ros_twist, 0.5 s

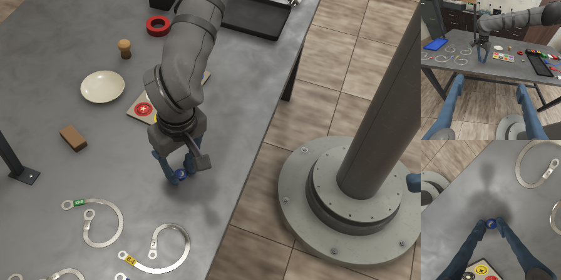R 665 -118 15, 0 0 -100, 100 -2 0, 26. L 430 184 232, 41 -79 -46, -88 -47 1, 124. Camera 920 271 776, -37 -44 -82, -77 63 1

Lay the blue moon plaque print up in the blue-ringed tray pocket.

right_twist: {linear: {x: -0.159, y: 0.002, z: -0.001}, angular: {x: 0.00, y: 0.00, z: 0.00}}
right_gripper: {position: 0.026}
left_twist: {linear: {x: 0.000, y: 0.000, z: 0.000}, angular: {x: 0.00, y: 0.00, z: 0.00}}
left_gripper: {position: 0.124}
